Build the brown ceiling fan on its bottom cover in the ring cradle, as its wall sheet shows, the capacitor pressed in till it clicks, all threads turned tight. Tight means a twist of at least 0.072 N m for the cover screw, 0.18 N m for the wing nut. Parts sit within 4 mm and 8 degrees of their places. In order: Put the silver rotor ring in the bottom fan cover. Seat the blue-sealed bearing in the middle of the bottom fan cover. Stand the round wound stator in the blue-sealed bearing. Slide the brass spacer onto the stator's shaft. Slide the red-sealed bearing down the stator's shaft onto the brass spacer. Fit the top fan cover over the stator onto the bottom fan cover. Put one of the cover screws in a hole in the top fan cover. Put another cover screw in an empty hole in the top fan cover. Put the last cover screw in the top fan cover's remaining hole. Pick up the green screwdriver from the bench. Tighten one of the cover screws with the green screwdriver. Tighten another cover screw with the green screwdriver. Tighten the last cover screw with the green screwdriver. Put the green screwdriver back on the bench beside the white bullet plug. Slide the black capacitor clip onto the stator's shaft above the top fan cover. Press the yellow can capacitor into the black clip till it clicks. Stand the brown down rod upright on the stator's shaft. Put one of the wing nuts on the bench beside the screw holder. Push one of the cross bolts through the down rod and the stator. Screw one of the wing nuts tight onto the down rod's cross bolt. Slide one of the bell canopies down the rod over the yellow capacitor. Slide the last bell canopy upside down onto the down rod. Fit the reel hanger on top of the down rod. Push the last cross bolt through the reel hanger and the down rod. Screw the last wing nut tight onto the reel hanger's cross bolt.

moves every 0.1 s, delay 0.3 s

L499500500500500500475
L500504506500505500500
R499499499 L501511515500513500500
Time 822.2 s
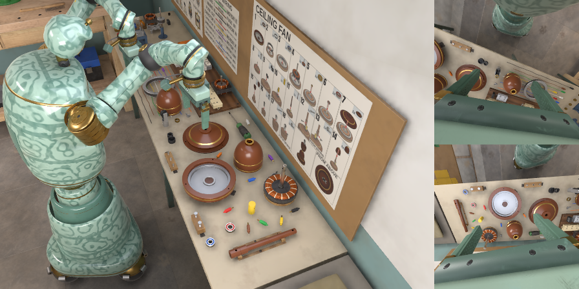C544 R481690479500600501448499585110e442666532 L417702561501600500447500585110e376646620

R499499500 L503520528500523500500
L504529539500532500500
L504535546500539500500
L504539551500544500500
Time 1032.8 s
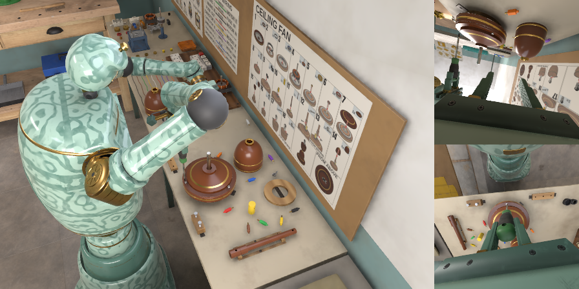C544 R469717472501600500451500587031e493629414 L496729536543531415589500546055e400708585

R499503498500529500500
R499504498500544499500
R499504498500549499500
R500500500500486500500
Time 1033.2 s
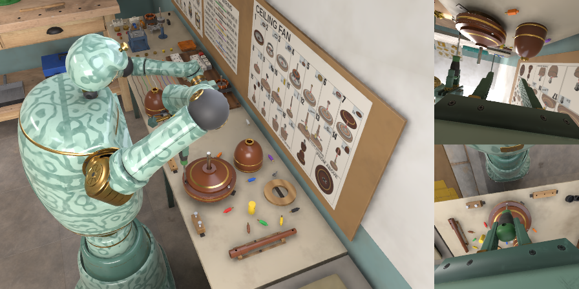C544 R470719472501600500460500592031e494629414 L496729536543531415589500546055e400708585

hold
R502500500500482501500
hold
hold
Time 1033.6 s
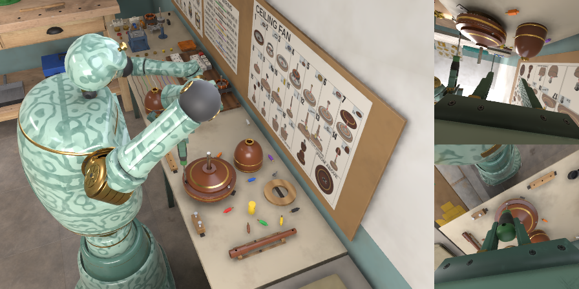C544 R470719472502600500475500597031e490625415 L496729536544531415589500546055e400708585

R500500500500502500500
R500501500500509500500
R500502500500514500500
R499503500500517499500
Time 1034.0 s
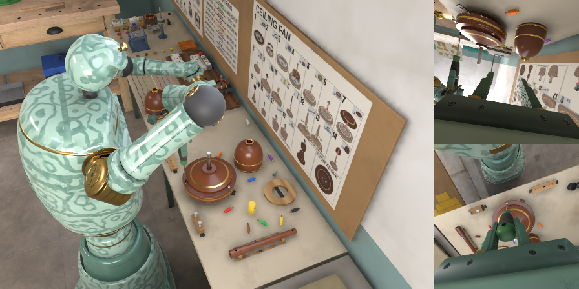C544 R470719472501600500472500596031e492627415 L496729536544531415589500546055e400708585

R500503500500515499500
hold
hold
R500503499501502500500
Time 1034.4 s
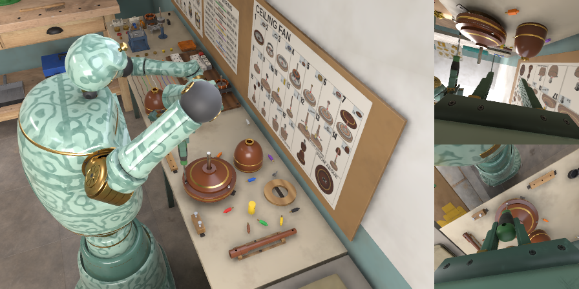C544 R470719472501600500493500600031e489624416 L496729536543531415589500546055e400708585

hold
hold
hold
R500494500500493500500
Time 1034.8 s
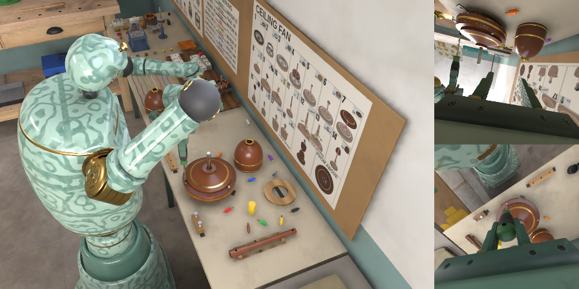C544 R470719472500600500495500600031e489624416 L496729536543531415589500546055e400708585

R501489500500484500500
R502484500500472500500
R502486499500461501500
R506487499500452501500
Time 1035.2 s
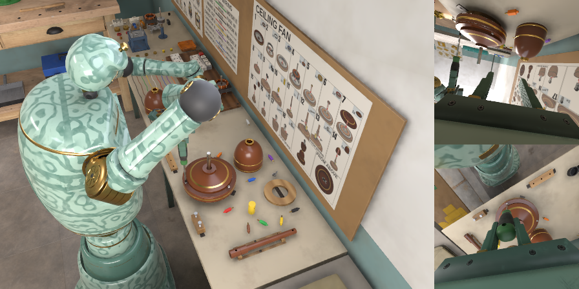C544 R470718472501600500489500599031e489624415 L496729536543531415589500546055e400708585

R510489499499448501500
R512491499499447500500
R513493498500447500500
R514495498500446501500
